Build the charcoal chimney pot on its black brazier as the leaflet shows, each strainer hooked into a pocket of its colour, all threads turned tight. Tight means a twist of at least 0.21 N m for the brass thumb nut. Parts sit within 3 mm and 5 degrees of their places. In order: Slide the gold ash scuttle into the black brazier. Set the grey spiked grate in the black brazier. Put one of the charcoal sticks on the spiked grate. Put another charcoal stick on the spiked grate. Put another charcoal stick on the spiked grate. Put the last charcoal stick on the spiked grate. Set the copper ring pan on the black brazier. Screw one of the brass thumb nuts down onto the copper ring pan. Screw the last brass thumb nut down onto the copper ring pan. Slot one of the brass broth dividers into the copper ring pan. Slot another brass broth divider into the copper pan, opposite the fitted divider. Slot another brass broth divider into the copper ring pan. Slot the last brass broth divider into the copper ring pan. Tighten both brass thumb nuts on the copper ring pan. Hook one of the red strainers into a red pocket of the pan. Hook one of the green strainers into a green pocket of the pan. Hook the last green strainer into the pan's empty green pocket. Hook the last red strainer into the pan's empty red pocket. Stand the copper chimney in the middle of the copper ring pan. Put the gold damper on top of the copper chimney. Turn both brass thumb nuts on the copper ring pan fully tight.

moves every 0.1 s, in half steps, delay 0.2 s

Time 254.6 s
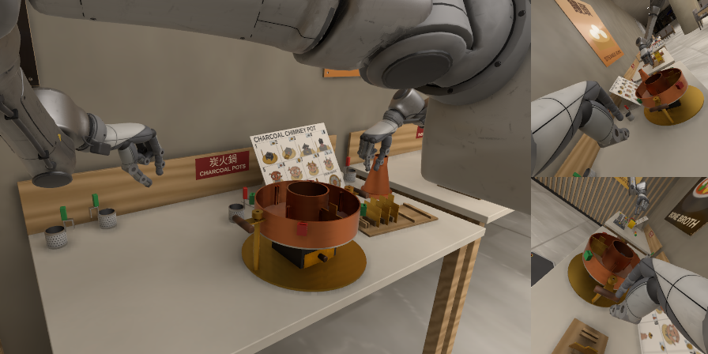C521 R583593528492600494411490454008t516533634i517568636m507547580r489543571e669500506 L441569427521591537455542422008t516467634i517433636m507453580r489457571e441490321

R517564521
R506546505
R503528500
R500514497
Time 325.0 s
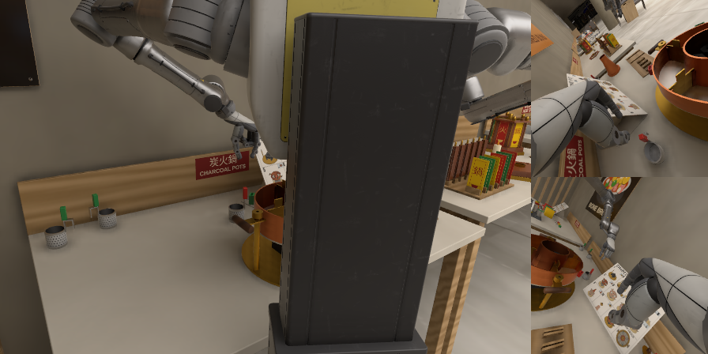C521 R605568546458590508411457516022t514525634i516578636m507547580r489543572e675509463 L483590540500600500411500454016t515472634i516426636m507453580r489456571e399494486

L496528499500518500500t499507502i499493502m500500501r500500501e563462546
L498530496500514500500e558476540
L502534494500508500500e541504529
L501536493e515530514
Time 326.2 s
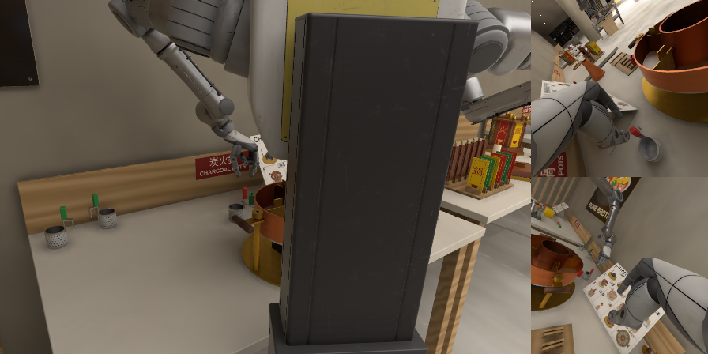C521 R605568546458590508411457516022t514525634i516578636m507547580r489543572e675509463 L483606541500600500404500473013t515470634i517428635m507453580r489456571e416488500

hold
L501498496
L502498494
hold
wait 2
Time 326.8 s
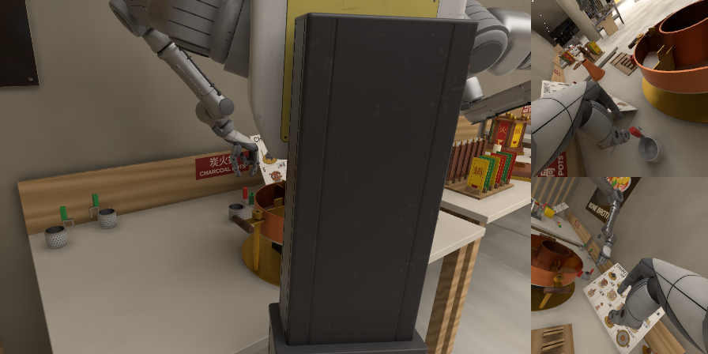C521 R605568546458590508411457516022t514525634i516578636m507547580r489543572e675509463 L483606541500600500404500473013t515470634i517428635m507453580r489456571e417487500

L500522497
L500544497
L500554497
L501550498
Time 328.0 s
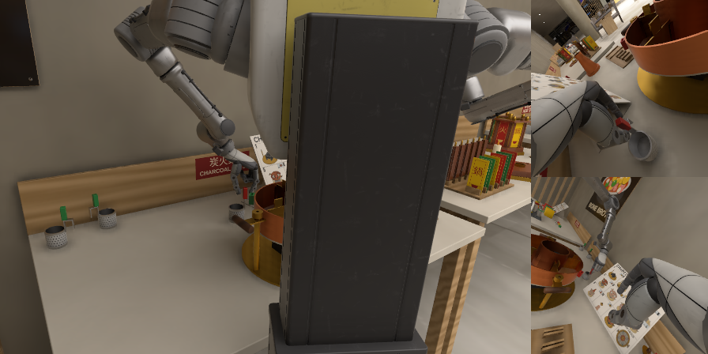C521 R605568546458590508411457516022t514525634i516578636m507547580r489543572e675509463 L483622541500600500404500473013t515470634i517428635m507453580r489456571e418502501

hold
Li500505500
Lt500496500i500504500
Lt500496500i500505500
Li501505500
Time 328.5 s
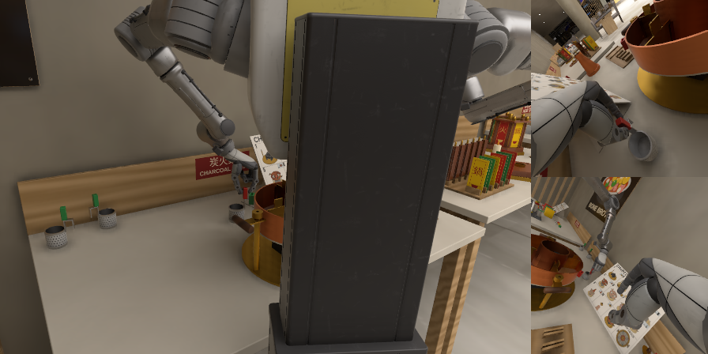C521 R605568546458590508411457516022t514525634i516578636m507547580r489543572e675509463 L483622541500600500404500473006t516465634i517432635m507453580r489456571e418502501

Lt500500499i500501500
Lt501486495i502514495m500500499r500500499
Lt503471488i505527487m500500496r500500497
Lt505461481i508536480
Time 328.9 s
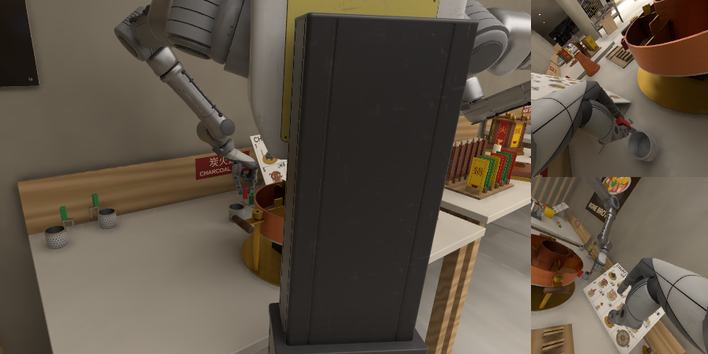C521 R605568546458590508411457516022t514525634i516578636m507547580r489543572e675509463 L483622541500600500404500473003t516463635i517436636m507453580r489456571e418502501

Lt505462481r500500497
Lt505463481m500500497r500500497e483518486
Lt505463481m500500497r500500497
Lt505463481i508536480m500500497r500500497e479526484
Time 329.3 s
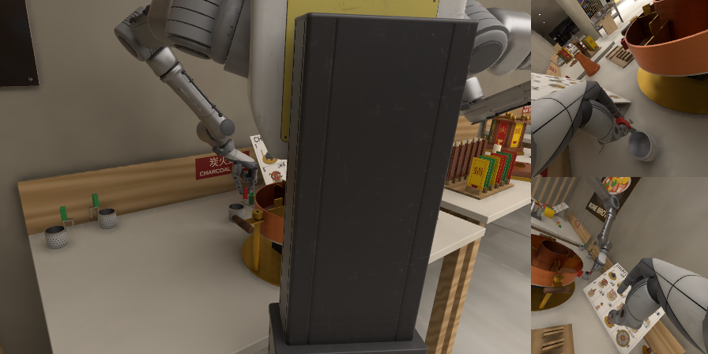C521 R605568546458590508411457516022t514525634i516578636m507547580r489543572e675509463 L483622541500600500404500473000t517461634i517437635m507453576r489456568e418502501

L499496494t505463481m500500497r500499497
L499492494t505463481m500500497r500499497e487512490
L501484496501498498500t505463481m500500497r500499497e486504489
L502470494500492500500t505463481m500500497r500499497e475504480
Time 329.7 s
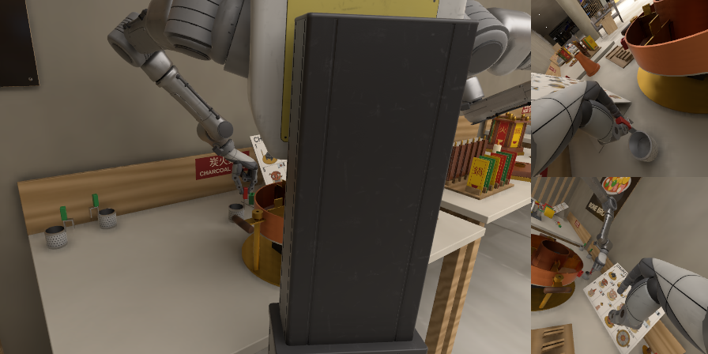C521 R605568546458590508411457516022t514525634i516578636m507547580r489543572e675509463 L483622541500600499404500473000t517461634i517437635m507453573r489456564e414506498

L506452492500488500500t505463481m500500497
L509432489501480498500t505463481m500499498r500499499
L513416490501474498500t505463481r499499499
L519406489500470500500t505463481m500499499
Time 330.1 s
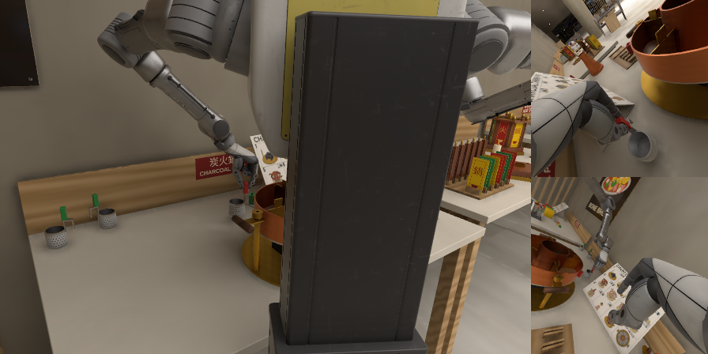C521 R605568546458590508411457516022t514525634i516578636m507547580r489543572e675508463 L483616541500600499405500468000t517461634i517437635m507452569r489455561e408507493

L525400487500466500500t505463481
L535400484501464498500t505463481
L540404481501462498500t505463481
L551410477500464500500t505463481e510498513
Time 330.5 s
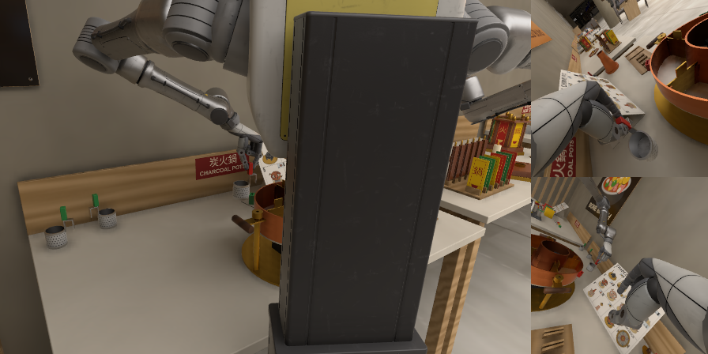C521 R605568546458590508411457516022t514525634i516578636m507547580r489543572e675508463 L487596539500600500414500449000t517461634i517437635m507451568r488454560e398510483

L558414474500464500500t505463481e525494530
L566420470500464500500t505463481
L573428468498462499500t505463481
L581440464498464499500t505463481
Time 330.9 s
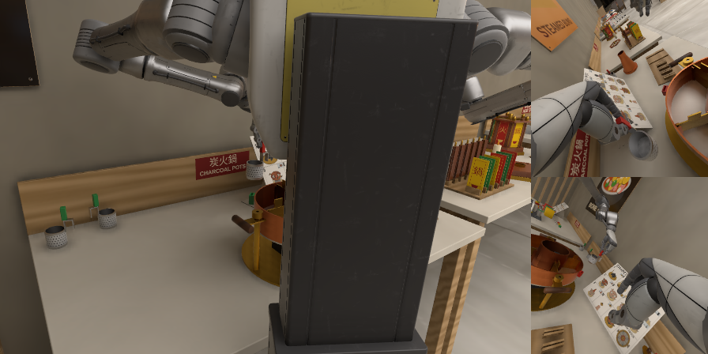C521 R605568546458590508411457516022t514525634i516578636m507547580r489543572e675509463 L498577535500600500431500428000t517461634i517437635m507451568r488454560e399510484

L585454462500464500500t505463481
L586472461499464502500t505463481e607514571
L585490462499464502500t505463481e616518565
L574512464500468500500t504463481e607532548
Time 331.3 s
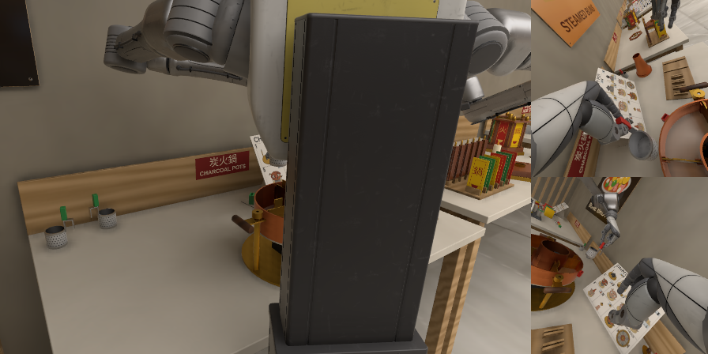C521 R605568546458590508411457516022t514525634i516578636m507547580r489543572e675509463 L514564528501600500453501412000t517461634i517437635m507451568r488454560e413512496

L561528471502472501500t504463481e596526537
L539538480502480501500t504463481e570522521
L524540486500486500500t504463481e545524510
L509534492500492500500t504463481
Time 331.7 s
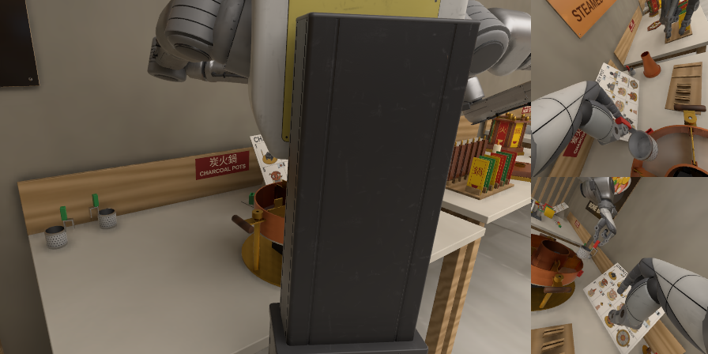C521 R605568546458590508411457516022t514525634i516578636m507547580r489543572e675509464 L531566522500600500476500403000t517461634i517437635m507451568r488454560e435518507

L501526496500496500500t504463481
L500516497t504463481
L500510497t504463481
Lt504463481
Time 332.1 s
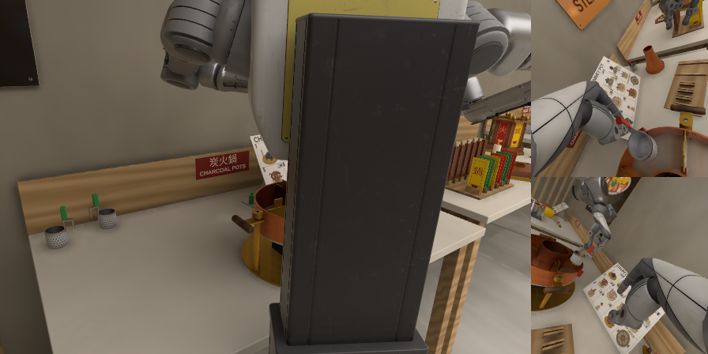C521 R605568546458590508411457516022t514525634i516578636m507547580r489543572e675509463 L534573520500600500483500401000t517461634i517437635m507451568r488454560e441522508

Lt504463481
Lt504463481
Lt504463481
Lt504463481
L497498498t504463481
L496498499t504463481
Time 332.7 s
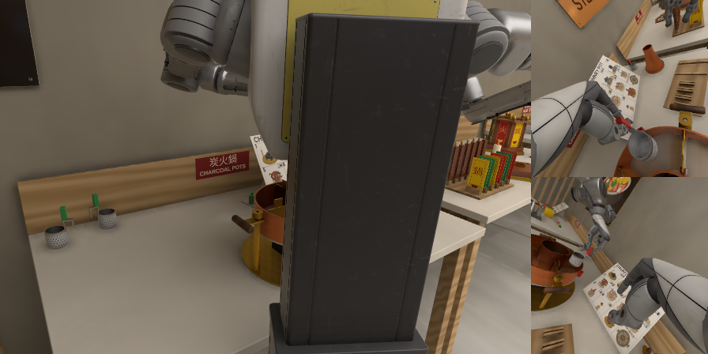C521 R605568546458590508411457516022t514525634i516578636m507547580r489543572e675509463 L534575520500600500483500401000t517461634i517437635m507451568r488454560e441523508

Lt504463481
Lt504463481
L497498498t504463481
Lt504463481
Lt504463481
L497510498t504463481
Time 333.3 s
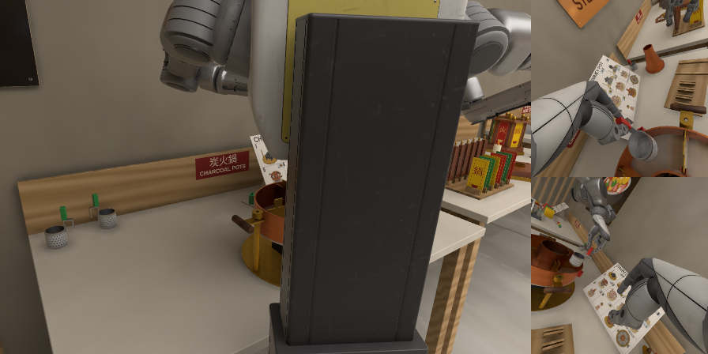C521 R605568546458590508411457516022t514525634i516578636m507547580r489543572e675509463 L534575521500600500483500401000t517461634i517437635m507451568r488454560e441523508

L494534498500498497500t504463481
L494554498499498494500t504463481
L497562498t504464481e495540484
L497558498t504464481e500530487
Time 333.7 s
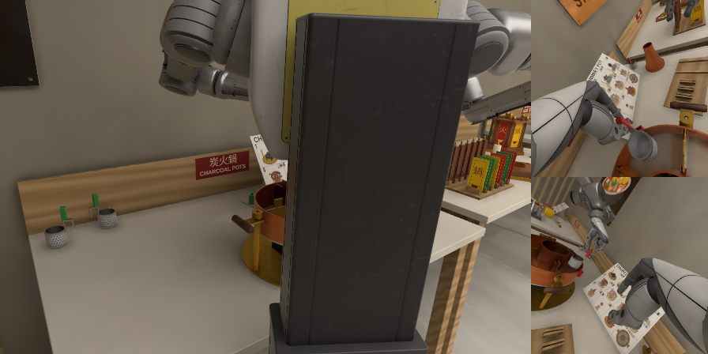C521 R605568546458590508411457516022t514525634i516578636m507547580r489543572e675509463 L534580521501600500484500401000t517461634i517437635m507451568r488454560e440526507

L497546498t504464481e500524490
L498536496t504464482e502522491
L500530497t504464482e502518494
L498520499t504464481
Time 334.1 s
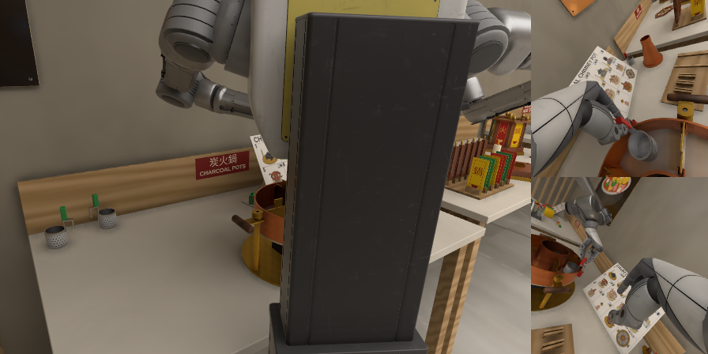C521 R605568546458590508411457516022t514525634i516578636m507547580r489543572e675509463 L533591521502600500484500401000t517460633i517437635m507451568r488454560e439533504

L497510498t504464481
Lt504464481
Lt504464481
Lt504464481i508536479
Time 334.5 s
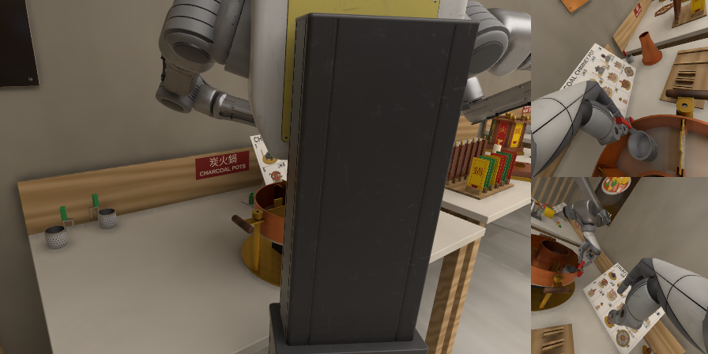C521 R605568546458590508411457516022t514525634i516578636m507547580r489543572e675509463 L533595521502600500484500401000t517460633i517437635m507451568r488454560e439536503

Lt504464481
Lt504464482
L500496497t504464482
Lt504464482
